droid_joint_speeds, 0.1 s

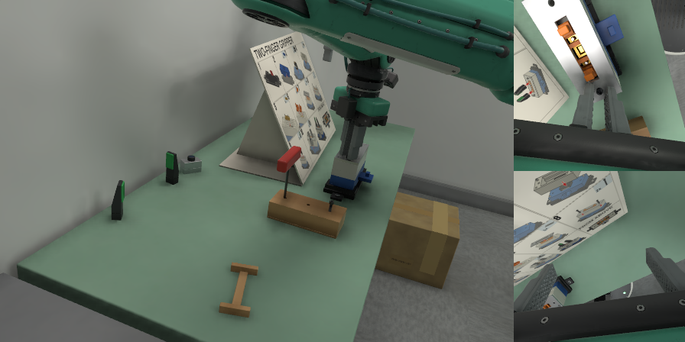R joints 95 27 -83 83 -86 100 -124, 658 -126 1029, 0 0 -100, 0 -100 0, 110. L joints 104 39 -112 126 90 -73 -20, 441 134 894, 1 0 -100, -96 27 -1, 14. Torso joints 580. Camera 27 927 1217, 58 -71 -41, -74 -67 12

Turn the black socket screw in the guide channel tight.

[0.00, 0.00, 0.00, 0.00, 0.00, 0.00, 0.00, 0.00, -0.02, 0.02, 0.03, 0.00, -0.01, -0.02, -1.00, 1.00, 0.000]
